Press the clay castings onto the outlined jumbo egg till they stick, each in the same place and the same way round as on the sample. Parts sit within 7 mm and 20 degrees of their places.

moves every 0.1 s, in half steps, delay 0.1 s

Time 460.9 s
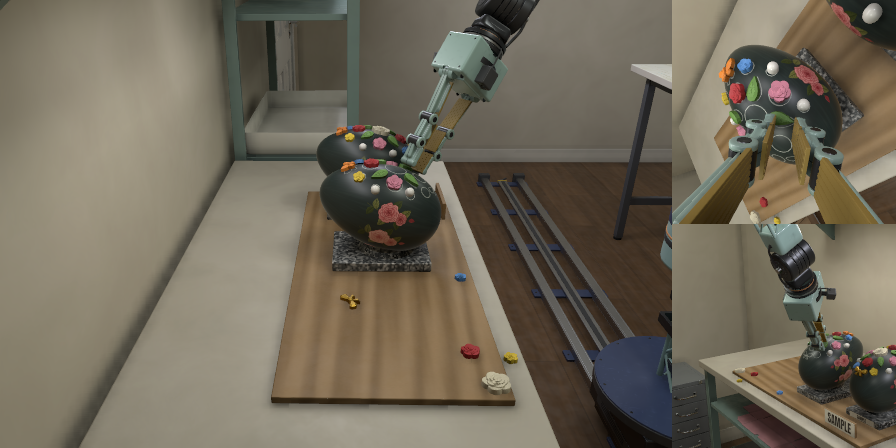C525 R541594523450578463563562546023e655435571

R499500502
R501500503
R501502503
hold
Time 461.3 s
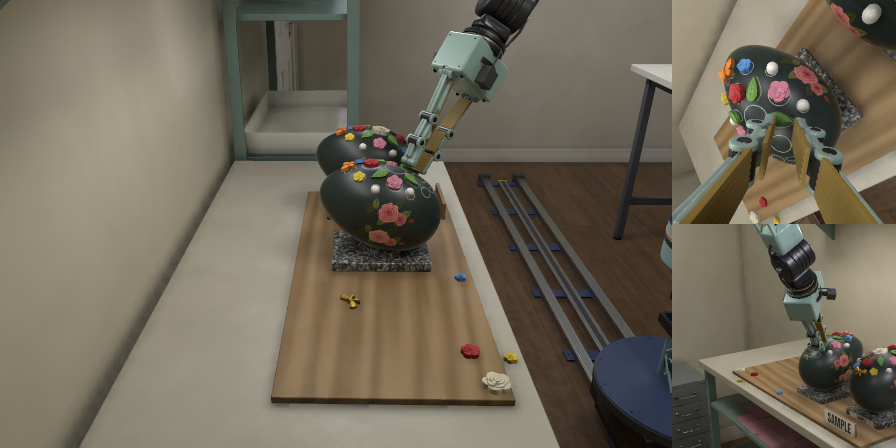C525 R541594523450578463563562546023e655435571

R501502503
hold
hold
hold
R498502499
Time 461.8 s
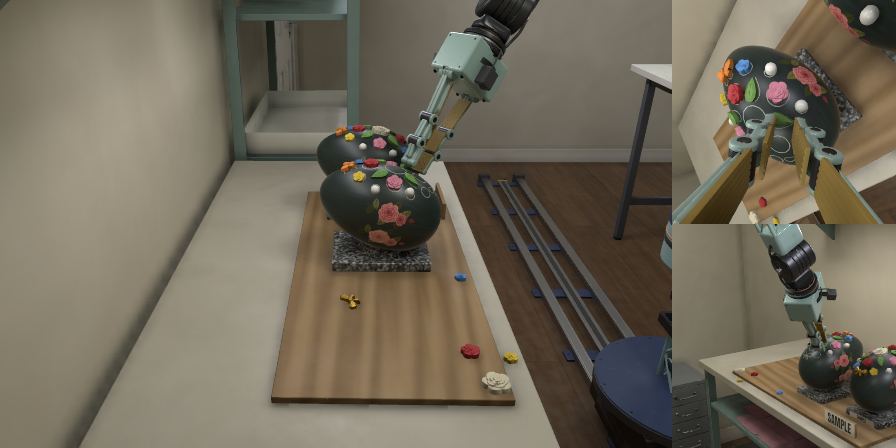C525 R541594524450578463563562546023e654435571

hold
R498504499
hold
R498504499
R498506499
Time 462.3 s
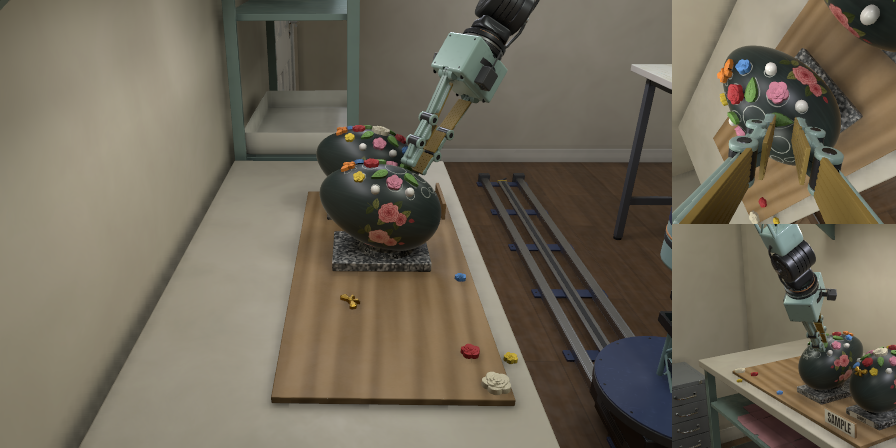C525 R541594524450578463563562546023e654435571

hold
hold
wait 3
R498504499
hold
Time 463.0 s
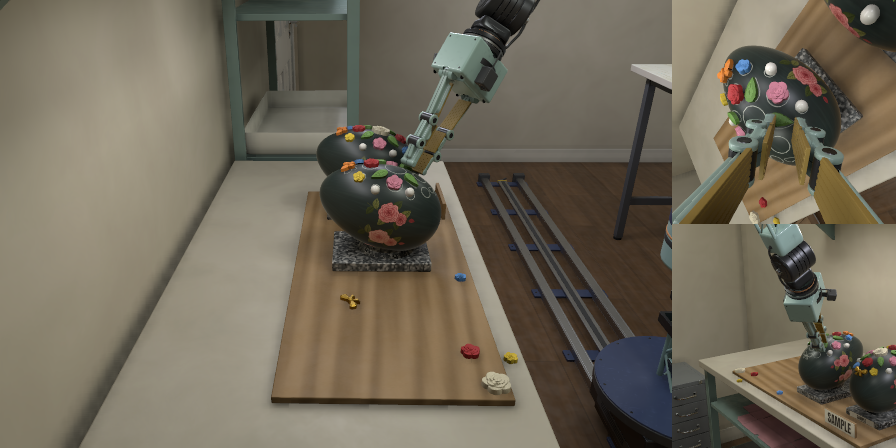C525 R541594524450578463563562546023e654435571

R500502500
R500500500
hold
R500498500500500500503
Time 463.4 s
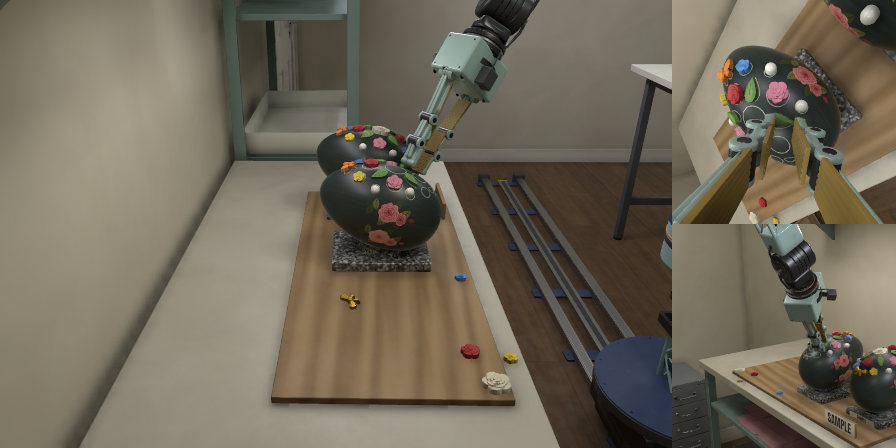C525 R541594524450578463563562546023e654435571

hold
R502500501
hold
hold
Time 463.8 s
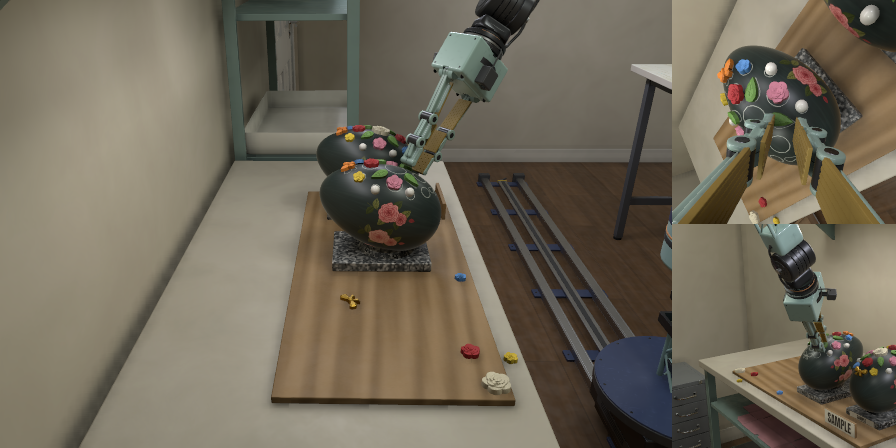C525 R541594524450578463563562546026e654435571

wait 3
R507486504
R518472506500500500505
R536470491
R549488468501500498500
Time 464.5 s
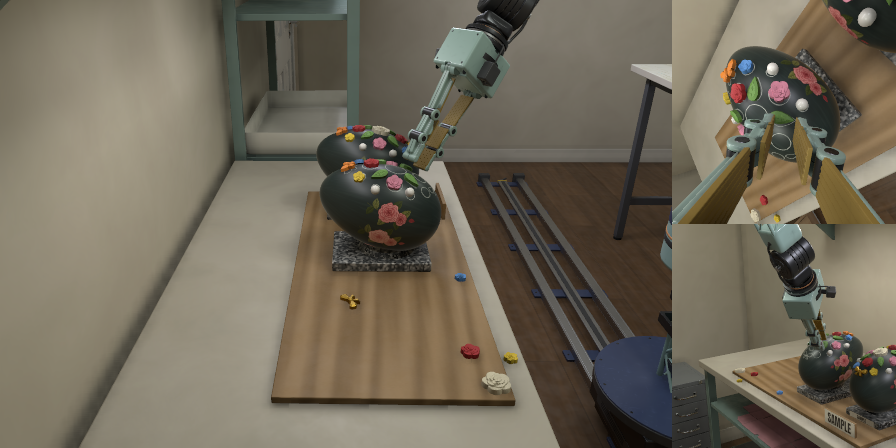C525 R544590525450578463563563546030e659431572

R553514445505496499500
R553532436508492498500
R536536447512490495500
R522524466514488496500
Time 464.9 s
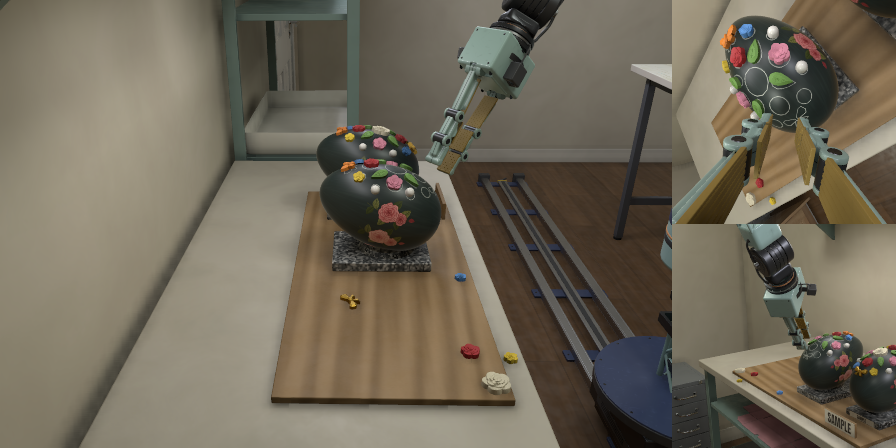C525 R555594513452580465562560551031e662431564

R515518479514486496500
R510516483512488495500
R506512485509490496500
R507512488508490498500
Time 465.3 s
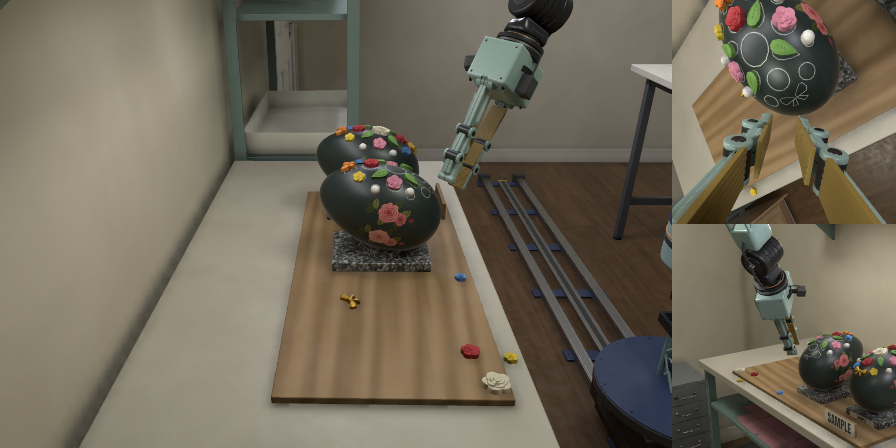C525 R557597508457585469558553562031e662433560

R507510488508490498500
R505510487509490496500
R505510487509488496500
R505514487509488496500
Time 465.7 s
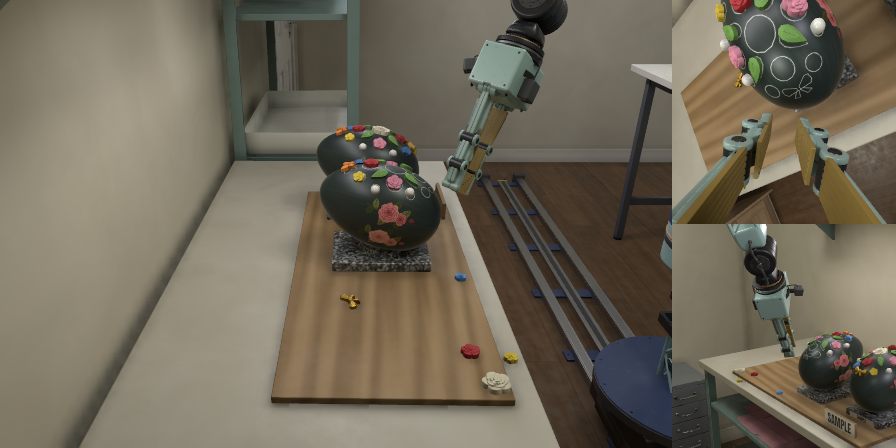C525 R558599505461587471554547569031e661434557

R505514487512486495500
R506516482515484495500
R508520479517478494500
R509524477518474492500
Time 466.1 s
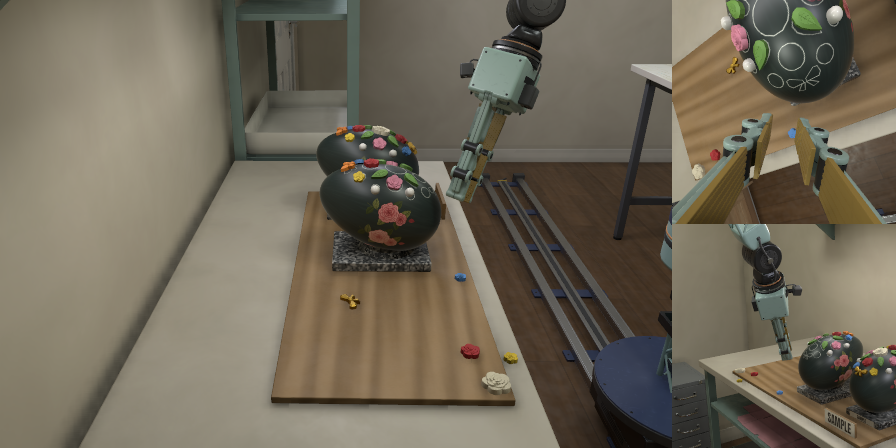C525 R560602502467591475547538579031e658437553

R507530476519472490500
R507530476520472489500
R504532477520472489500
R503534479518472489500
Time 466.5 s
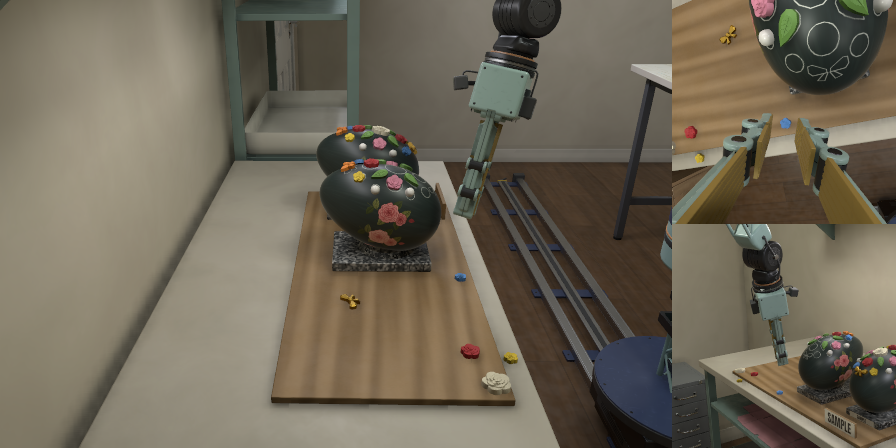C525 R561609497479596484531522592031e652443546

R502536480516470488500
R502538480516470488500
R501544482515470486500
R499550486514470485500
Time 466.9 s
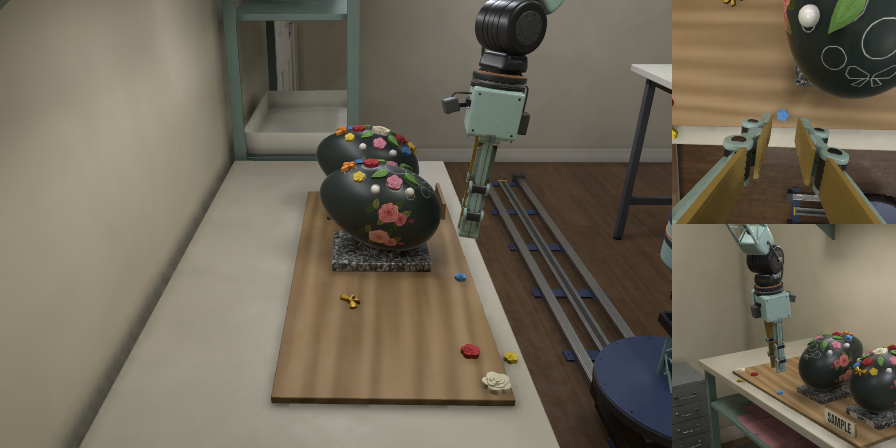C525 R562616493490599493511508599031e645453538

R497554489512474488500
R500552493508480491500
R500540496
R500526500500496500500
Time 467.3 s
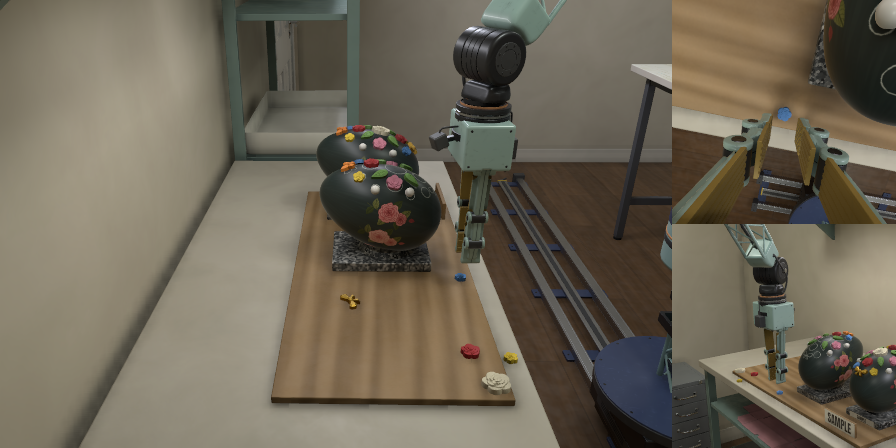C525 R561628491500600500494500600031e637464532

R500510500
hold
hold
hold
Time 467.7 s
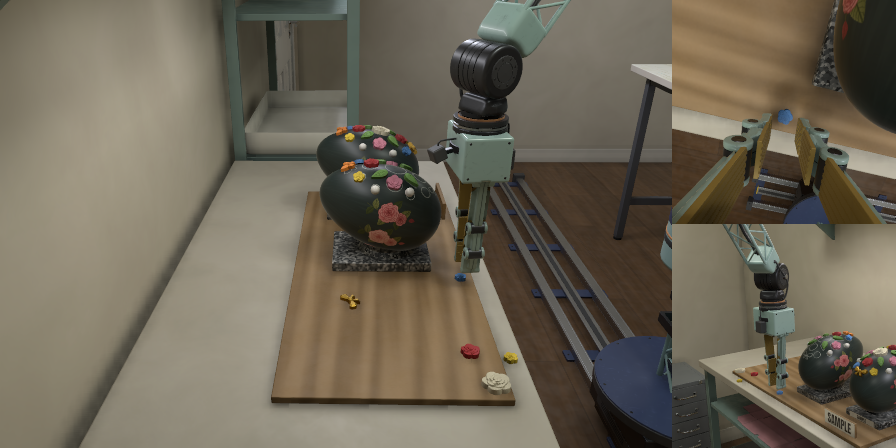C525 R561630491500600500493500600031e637464532

R500512500500504500500
R500522500500506500500
R500526500
R500522500
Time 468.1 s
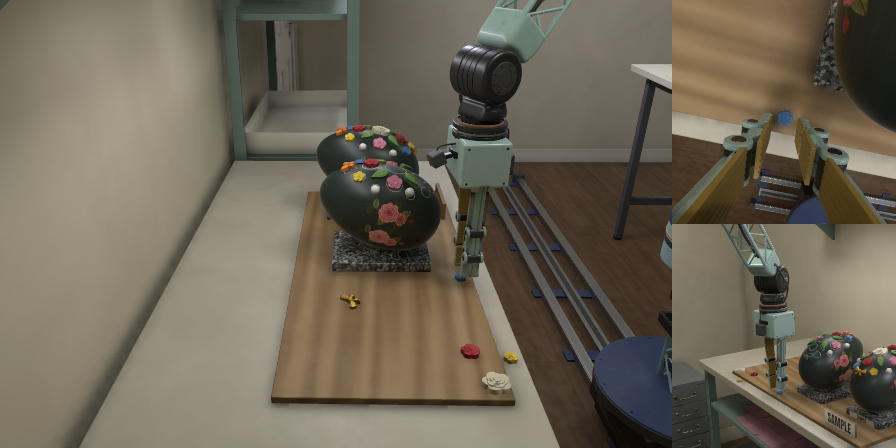C525 R561634491500600500496500600031e635466531

R500516500
R500510500
hold
R500502500500500500485
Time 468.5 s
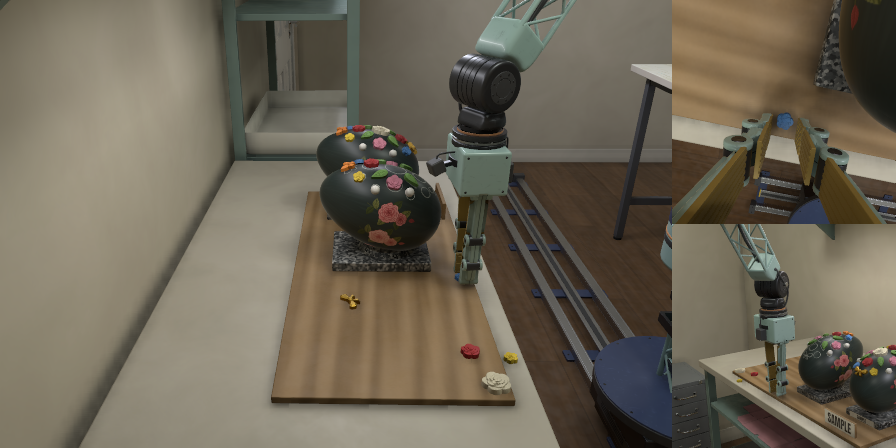C525 R561636491500600500496500600031e635468531

hold
hold
hold
R500496500
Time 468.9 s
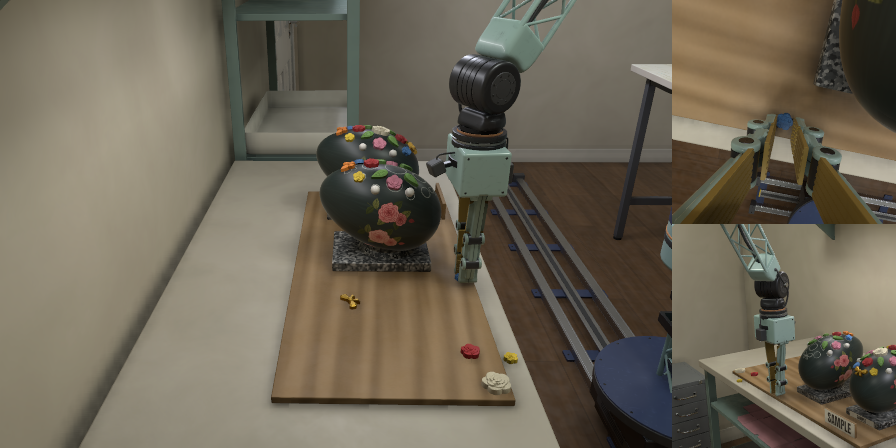C525 R561636491500600500496500600020e634468531

R500482500
R500462500502498501494
R500438500507488508500
R501424503515476518500
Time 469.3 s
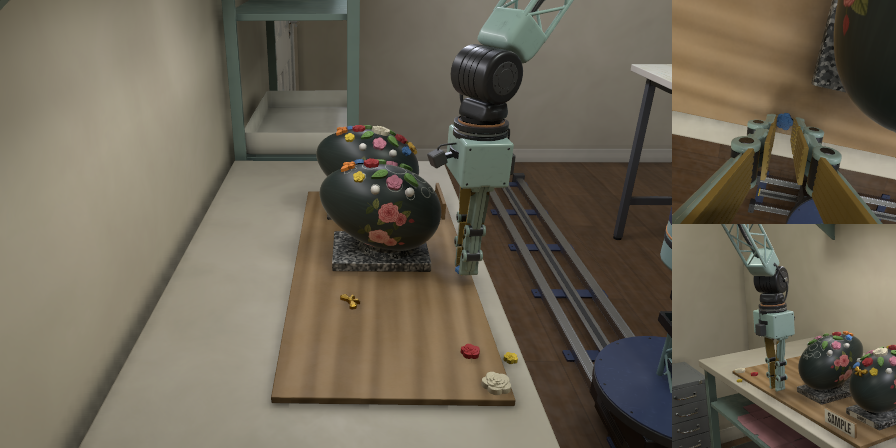C525 R561629491498600501492499600020e638463532

R500422507525464524500
R495432509534456529500
R493442512540452530500
R491446511543452530500
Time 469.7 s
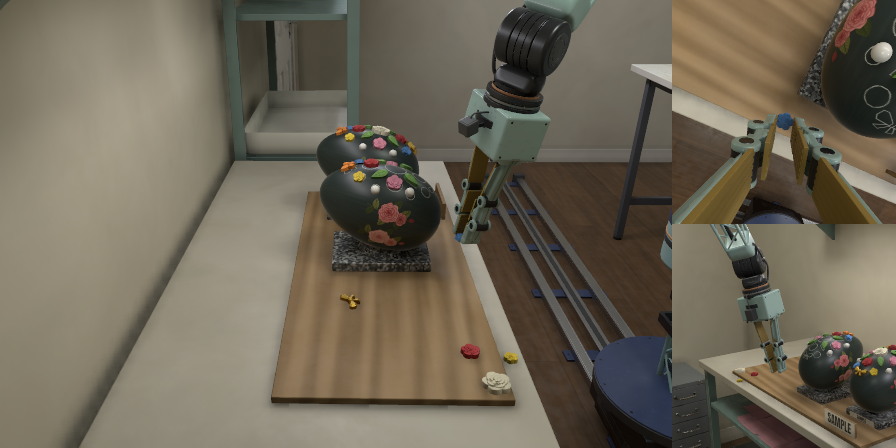C525 R561614493476596517464475590020e652452527

R490448513545454526500
R486452515549458524500
R483452520551460523500
R478452522554462522500
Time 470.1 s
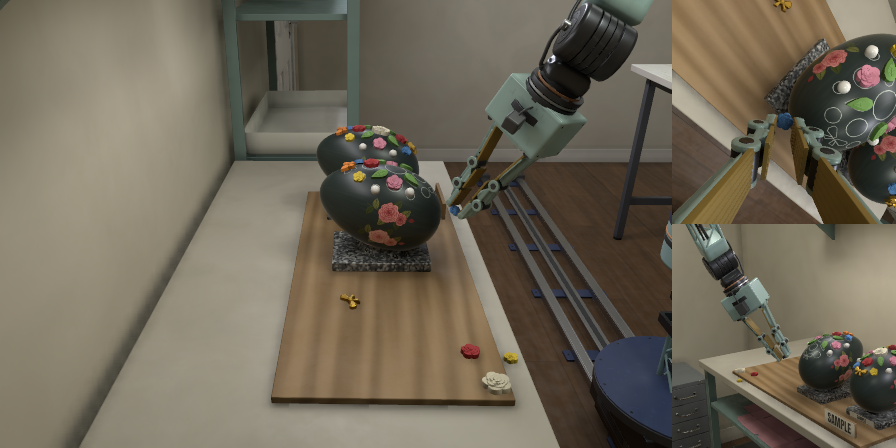C525 R558603497453581534445443561020e661449521

R473460526547468518500
R468474528540476514500
R472494525524486510500
R480508514
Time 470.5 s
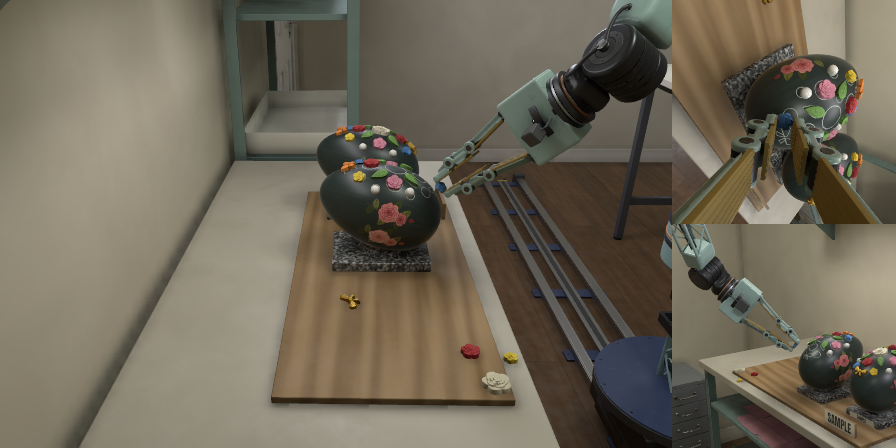C525 R552597502439566544443425533020e662452516

R489508507503500502500
R496504502
hold
hold
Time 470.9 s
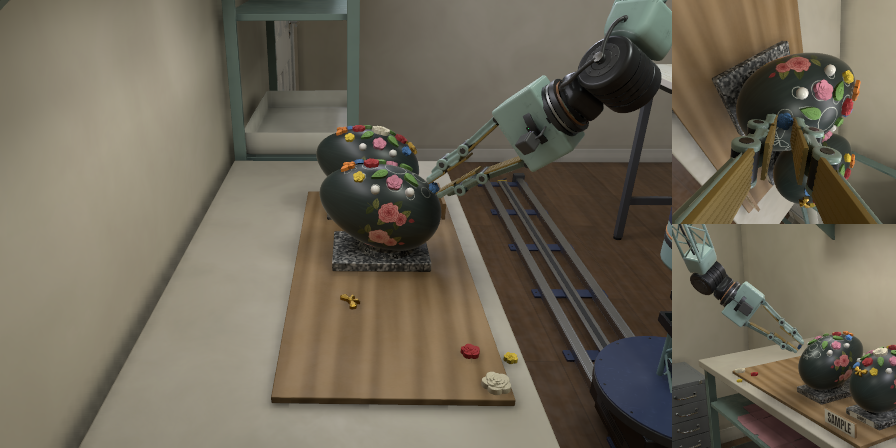C525 R551598503438565545443424532020e660453516

R495506504
R489510507
R488512509
R492510507
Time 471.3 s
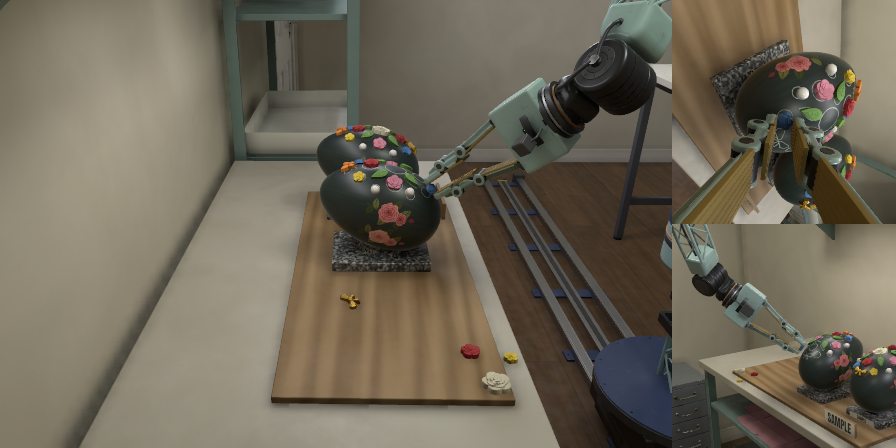C525 R549600505439565545443424532020e659454516

R495506504499498502500
R496504502
hold
R497500501
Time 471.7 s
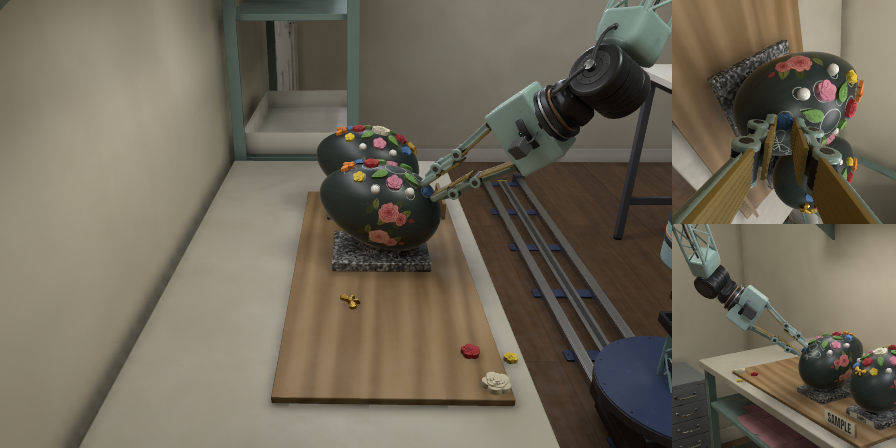C525 R548601505438564544444424531020e658455516

hold
hold
hold
R499502502
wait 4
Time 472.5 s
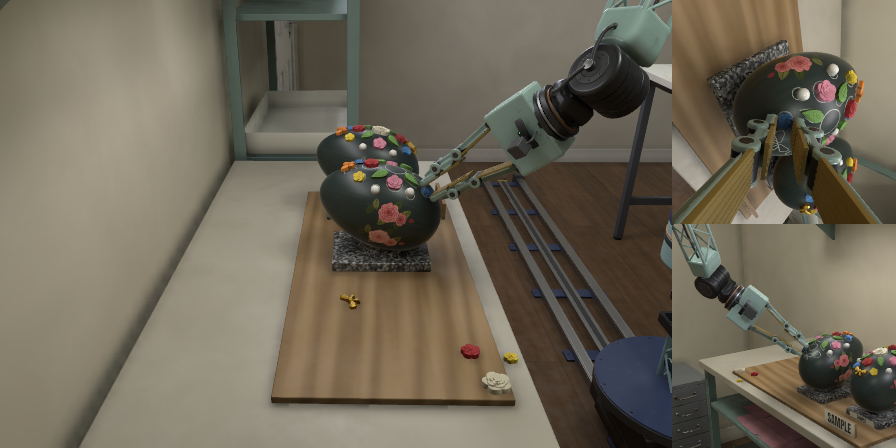C525 R548601505438564544444424531020e658455516

hold
R500500500502500501510
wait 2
R500500500
hold
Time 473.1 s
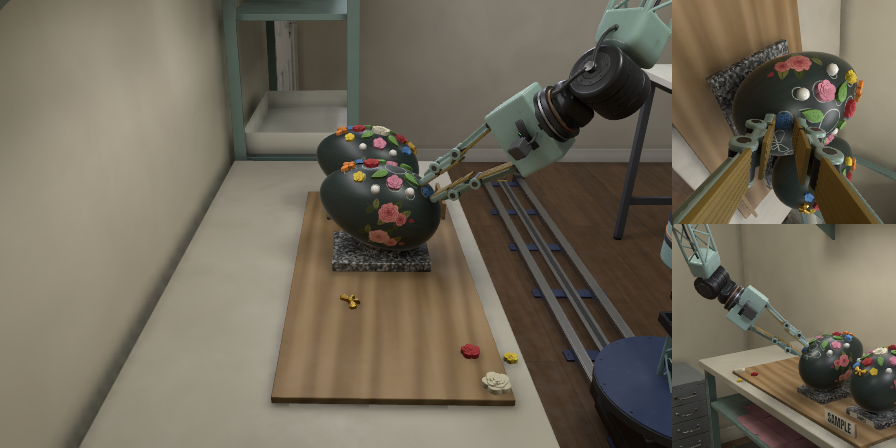C525 R548601505437564545444423531030e658455516

R501500498500500500492
hold
R500500500
hold
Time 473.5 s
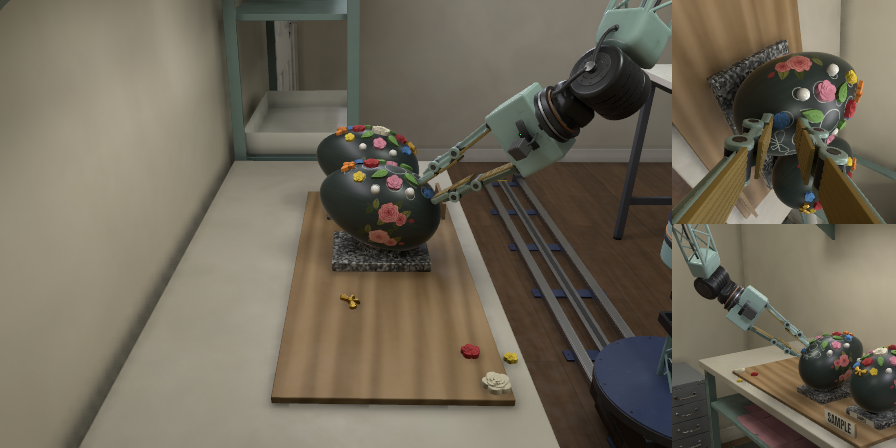C525 R548601505437564545444423531023e658455516

hold
hold
R501498498
hold
